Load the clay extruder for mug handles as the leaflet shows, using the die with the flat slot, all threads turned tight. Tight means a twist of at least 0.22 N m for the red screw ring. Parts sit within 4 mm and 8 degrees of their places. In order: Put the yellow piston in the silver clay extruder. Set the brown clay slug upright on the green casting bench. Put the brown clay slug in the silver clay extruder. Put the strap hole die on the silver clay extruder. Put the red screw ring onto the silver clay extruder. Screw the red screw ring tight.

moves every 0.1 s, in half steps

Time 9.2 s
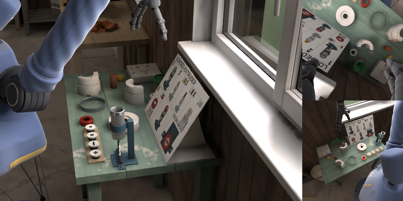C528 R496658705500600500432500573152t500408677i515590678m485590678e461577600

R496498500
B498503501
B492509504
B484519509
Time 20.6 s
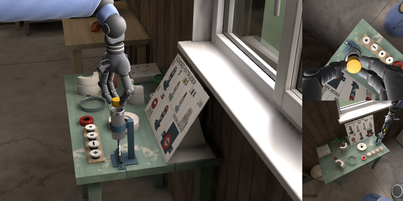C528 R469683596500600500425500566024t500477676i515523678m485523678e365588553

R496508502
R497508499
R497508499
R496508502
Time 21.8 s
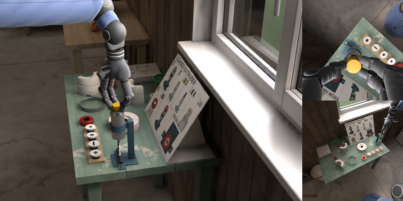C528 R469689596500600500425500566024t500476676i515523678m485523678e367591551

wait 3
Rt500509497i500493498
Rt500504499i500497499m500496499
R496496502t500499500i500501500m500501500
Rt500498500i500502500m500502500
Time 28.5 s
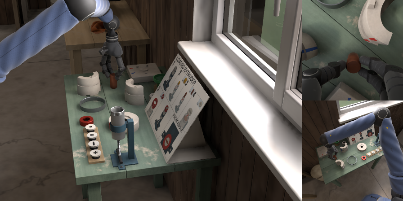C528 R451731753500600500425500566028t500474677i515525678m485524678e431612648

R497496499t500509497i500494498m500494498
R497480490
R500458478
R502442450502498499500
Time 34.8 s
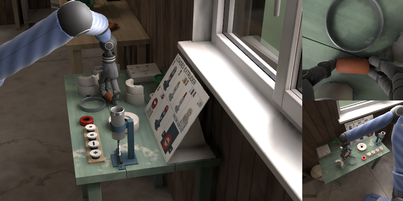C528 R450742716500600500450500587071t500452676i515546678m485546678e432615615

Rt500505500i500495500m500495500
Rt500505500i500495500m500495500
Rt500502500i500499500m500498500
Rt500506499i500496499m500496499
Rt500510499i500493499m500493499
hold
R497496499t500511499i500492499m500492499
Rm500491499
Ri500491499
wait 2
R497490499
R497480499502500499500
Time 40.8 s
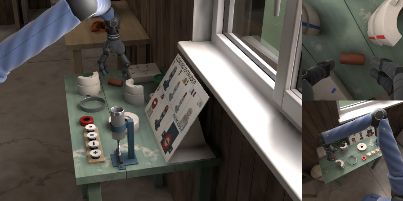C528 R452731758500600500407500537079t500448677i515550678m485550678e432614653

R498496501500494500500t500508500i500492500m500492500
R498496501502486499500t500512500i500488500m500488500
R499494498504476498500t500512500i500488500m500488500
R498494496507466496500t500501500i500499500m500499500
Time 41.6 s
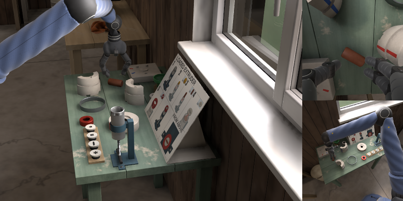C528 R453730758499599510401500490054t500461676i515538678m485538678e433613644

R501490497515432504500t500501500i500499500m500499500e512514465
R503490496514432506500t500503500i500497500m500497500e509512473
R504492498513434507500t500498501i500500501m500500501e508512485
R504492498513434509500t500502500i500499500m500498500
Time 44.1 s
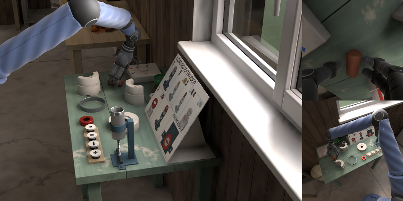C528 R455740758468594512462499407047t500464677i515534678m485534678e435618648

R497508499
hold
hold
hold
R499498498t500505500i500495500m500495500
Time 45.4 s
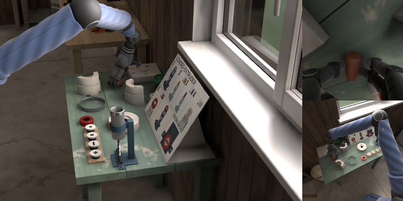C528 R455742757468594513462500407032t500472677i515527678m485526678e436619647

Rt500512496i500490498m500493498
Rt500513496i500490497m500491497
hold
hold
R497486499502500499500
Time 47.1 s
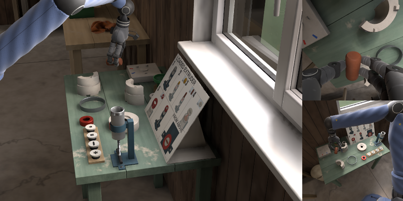C528 R456705739481598507473502404029t500474676i515526678m485526678e423601632

R499440418492484479500
R502442414494484479500
R502442414495484480500
R502442414495484480500
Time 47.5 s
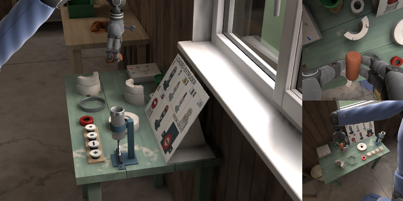C528 R457693722495600503484502401029t500474676i515526678m485526678e413591618

R501442417495484480500
R501442417495484480500e455478433
R502444414496484479500e445474431
R503450411497486477500e440474425
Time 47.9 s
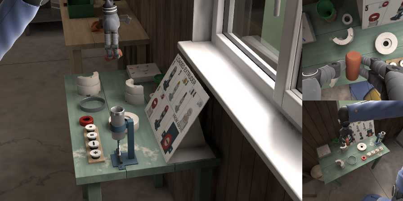C528 R458682705508600501495501400029t500474676i515526678m485526678e402585603

R500454411497486477500
R499466409498488474500
R502476405498490474500
R502484405499490471500
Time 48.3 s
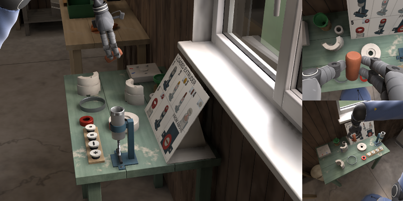C528 R459675685526597502504501400029t500474676i515526678m485526678e391584583

R500490406501492470500
R500496411501492470500
R500496415500494473500
R500498420501494475500e452540408
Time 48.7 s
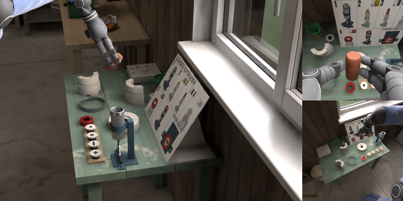C528 R461674666545589506511501401029t500474676i515526678m485526678e382593560

R499498422502494477500e448542410
R498496425502494477500
R500496428502496477500
R501498430503496479500
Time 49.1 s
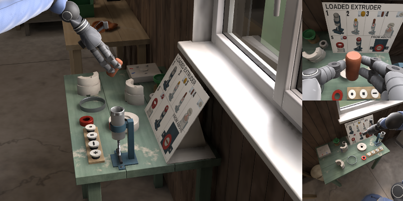C528 R461674651559580510515501401029t500474676i515526678m485526678e372603542

R500498433503496479500
R499496436503496479500
R500498437502496481500
R499498440502496481500
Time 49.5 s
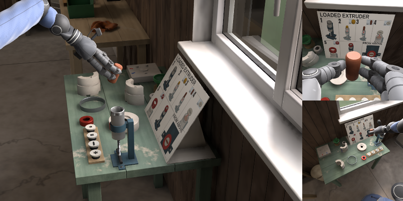C528 R462674637569571514519501402029t500474676i515526678m485526678e363618525

R500498442502496481500
R501498439504496480500
R501498439504496482500
R501498439504496482500
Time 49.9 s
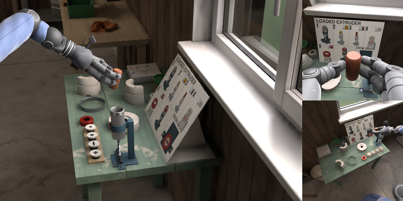C528 R463674624578560518522501403029t500474676i515526678m485526678e352636512

R502498441504496482500
R500498442504496482500
R502498441504496480500
R502500441504494480500
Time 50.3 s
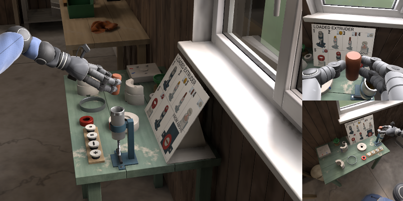C528 R464674613584550522525501403029t500474676i515526678m485526678e338656501

R503504438504494482500
R503506443505496484500
R501510453504496485500
R501512466503498487500
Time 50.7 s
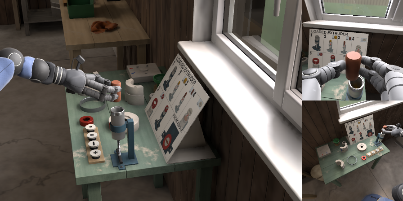C528 R465676599589537527529500404029t500474676i515526678m485526678e325680496

R501510479503498492500e486580494
R500506491e503560496
R500502500
hold
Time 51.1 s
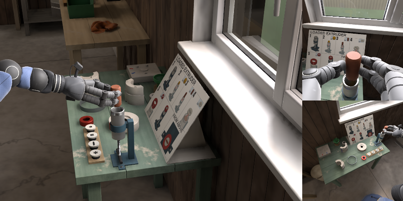C528 R465678596590534529531500405029t500474676i515526678m485526678e324691495

hold
hold
hold
hold
R502498504
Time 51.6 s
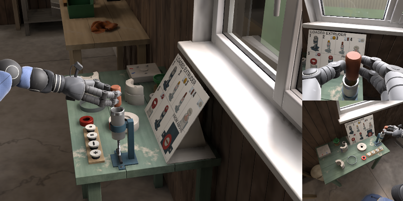C528 R465678596590534529530500405029t500474676i515526678m485526678e324691495

R503498505
hold
hold
hold
R498506505e508528498
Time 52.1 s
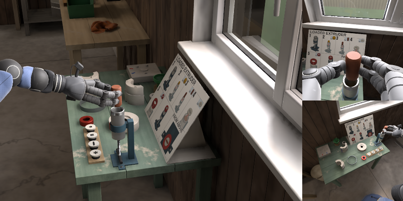C528 R465678596590534529530500405029t500474676i515526678m485526678e324691495

R499516507e519546502
R499526507e527570504
R500530504e530584507
R499528503e525576510
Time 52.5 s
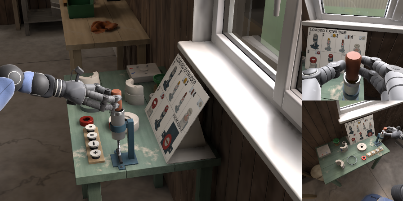C528 R465683597590534529531500405029t500474676i515526678m485526678e329703496

R499522503e514556506
Re508530503
hold
R500498504
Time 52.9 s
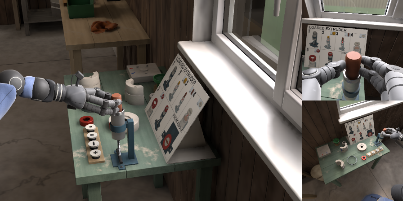C528 R465686596590534529530500405029t500474676i515526678m485526678e331710497

hold
R499498503
hold
Rt500506499i500495499m500495499
Rt500499500i500499500m500499500
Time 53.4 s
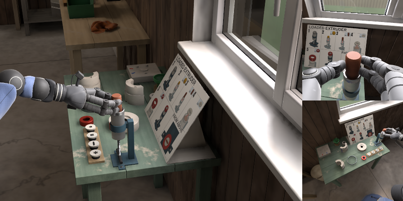C528 R465686597590534529530500405030t500473677i515527678m485526678e331710497

Rt500499500i500502500m500502500
Rt500498500i500503500m500503500
Rt500497500i500504500m500504500
Rt500495500i500504500m500505500
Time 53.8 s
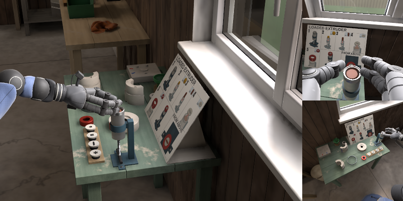C528 R465686597590534529530500405037t500470677i515530678m485529678e331710497

hold
hold
hold
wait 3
R499490503t500496500i500503500m500503500e511512504
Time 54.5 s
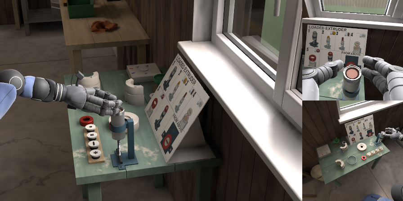C528 R465686597590534529530500405043t500467677i515532678m485532678e331710497

R499480503e523510506
R500468504499502503500m500503500e531480504
R500460504497504508500e530448496
R496456506495504516500
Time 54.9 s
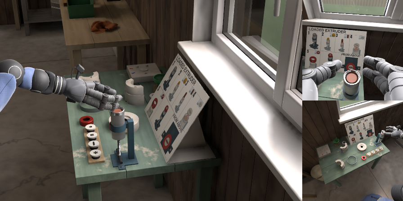C528 R465681596589536527529501404049t500463677i515535678m485535678e336705497

R496460509493506521500
R496468511492508524500
R498478510492508529500
R498484510493510530500
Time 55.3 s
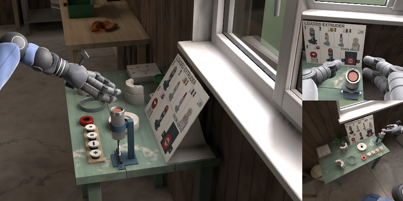C528 R464675598581555521524501403050t500463677i515535678m485535678e345680499

R498486510492510529500
R496490511492508529500
R497494508494508528500e524408526
R497496508495508525500e506404526
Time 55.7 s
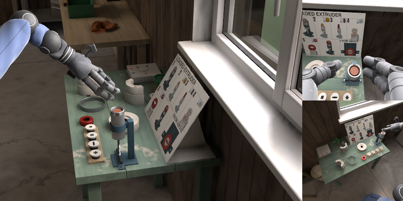C528 R463674599569571513518501402050t500463677i515535678m485535678e353659504

R497496508495508525500e502400530
R497496508495506525500e502404535
R497496508496508527500e505404540
R497498508496508529500e507404546
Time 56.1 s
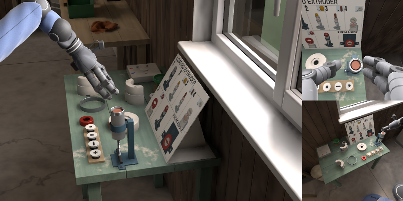C528 R463674600555583507512500401050t500463677i515535678m485535678e353637511

R497498508496508531500e513402552
R497498508496508533500e514408555
R497500508497510535500e518410563
R497500508497510535500e522410570
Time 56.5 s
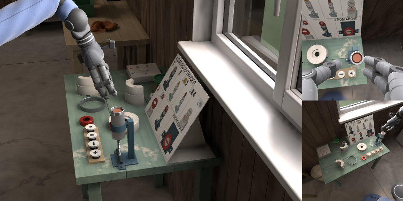C528 R462675601533594502505500400050t500463677i515535678m485535678e355616524

R497500508498510537500e527412576
R497500508498510537500e531414583
R497502508500510536500e534422586
R496502506501508529500e531440574
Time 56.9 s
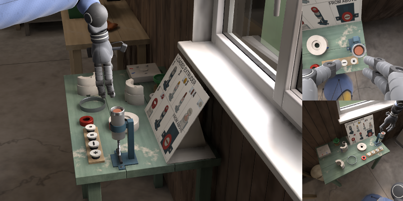C528 R461675602508600500498500400050t500463677i515535678m485535678e360597541

R497500504502506521500
R496498502501504511500e518482531
R497498499500502504500
hold
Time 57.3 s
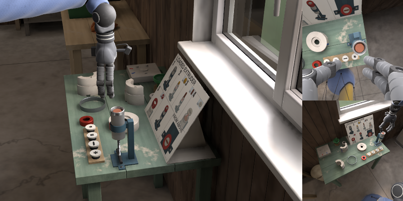C528 R460676603500600500495500400050t500463677i515535678m485535678e363591549

hold
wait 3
R496496500
R495496498
hold
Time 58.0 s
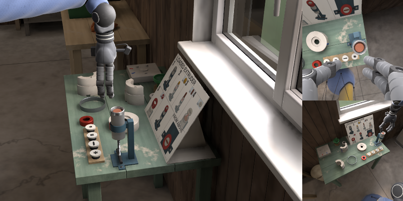C528 R460676603500600500496500400050t500463677i515535678m485535678e363591549

hold
R498498501
R495500503t500499500i500502500m500501500
R485510510500504500500e491492504
R473530518500514500500e479482511
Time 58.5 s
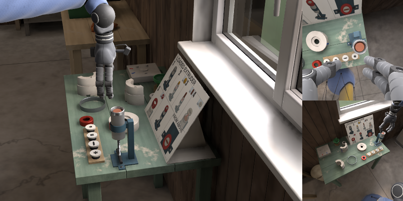C528 R459677603500600500495500400051t500462677i515536678m485536678e362590549

R461562524500530500500e481494498
R452592529500546500500e504532464
R452614529502560499500e528566439
R454620530502568499500e542582436
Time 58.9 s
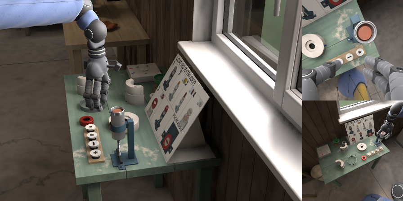C528 R452692608500600499471499404052t500462677i515537678m485536678e361595544

R456622529502570499500
R462620526500564500500
R471612519500552500500
R482600513500538500500
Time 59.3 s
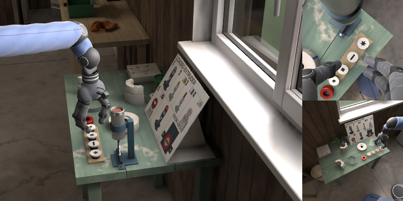C528 R443721614500600500427500431052t500462677i515537678m485536678e371610535

R490576507
R496548502
R497520499
hold
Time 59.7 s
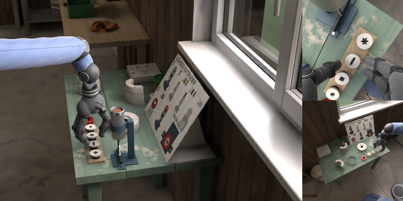C528 R442733615500600500422500437052t500462677i515537678m485536678e376616533

hold
hold
R501512502500502500500t500501500i500499500m500499500
R501526502
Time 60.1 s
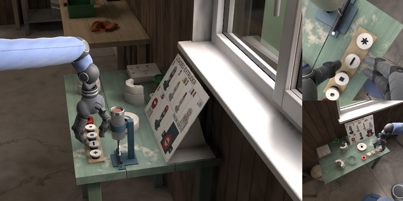C528 R442733615500600500422500437052t500462677i515537678m485536678e376617533

R501532502
R498526501
R498514501
hold
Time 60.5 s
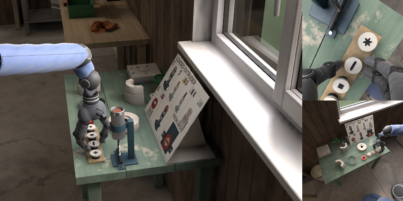C528 R443740615500600500422500438050t500463677i515536678m485535678e379619533

hold
hold
Rt500506500i500494500m500495500
hold
Rt500506500i500494500m500495500
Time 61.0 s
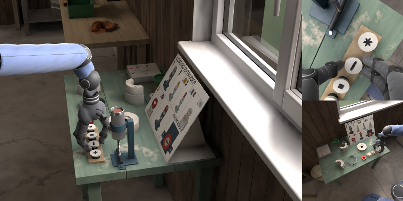C528 R443740615500600500422500438041t500468677i515531678m485532678e379619533

Rt500506500i500494500m500495500
Rt500506500i500494500m500495500
Rt500506500i500494500m500495500
Rt500502499i500498499m500498499
Rt500505498i500497499m500497499
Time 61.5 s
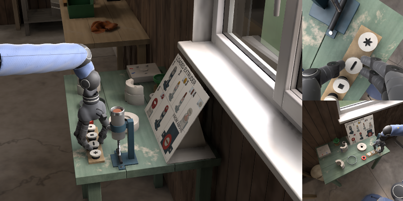C528 R443740615500600500422500438035t500471677i515527679m485529678e379619533

Rt500508497i500494498m500494498
Rt500509497
R498482501t500509497i500493498m500493498
R497458499
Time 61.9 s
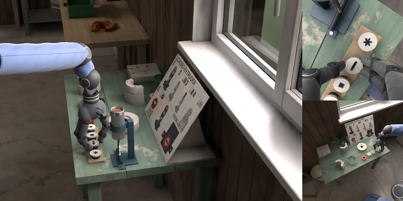C528 R443738615500600500422500438033t500472676i515527678m485528678e379619533

R497426499
R497398499502498499500t500508498
R501380497
R506372495
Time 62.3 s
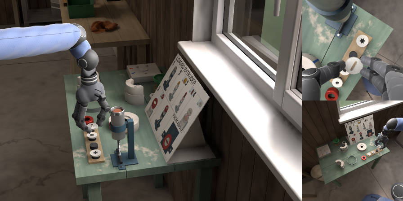C528 R443720614501600501422501437033t500472676i515527678m485528678e370611534

R515372490
R527372482498498501500
R545386469
R566402458500498500500
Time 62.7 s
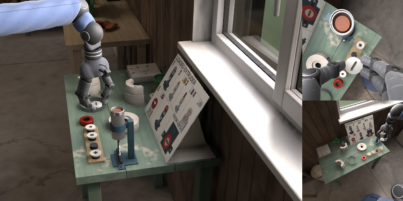C528 R449694611500600500423500437033t500472677i515527678m485528678e362598541

R579430447e501446560
R585452442e508442570
R571476451e520466553
R546502468e528496520
